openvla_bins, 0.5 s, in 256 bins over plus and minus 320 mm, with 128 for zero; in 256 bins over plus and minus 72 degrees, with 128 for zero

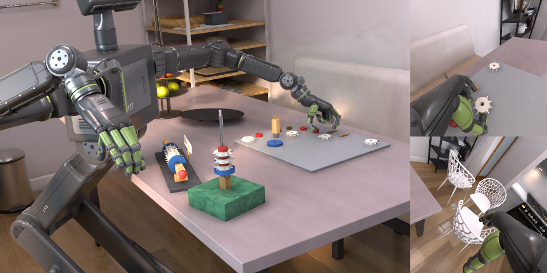R -171 48 1013, 8 95 30, 76 14 -64, 96, tips 15 -12 123, 21 106 124, 4 106 125, -13 107 122, -28 104 102. L 433 -25 1829, 10 99 -13, -99 9 -5, 36, tips 15 -11 112, 15 -82 113, 6 -43 74, -10 -40 66, -21 -39 60. Base. Camera 604, -8 -95 -30

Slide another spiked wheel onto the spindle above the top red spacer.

128 128 128 128 128 128 255 128 128 128 128 128 128 128 128 128 128 128 128 128 128 128 129 138 130 128 128 128 92 128 127 127 128 129 127 128 128 128 128 128 128 128 128 128 128 128 128
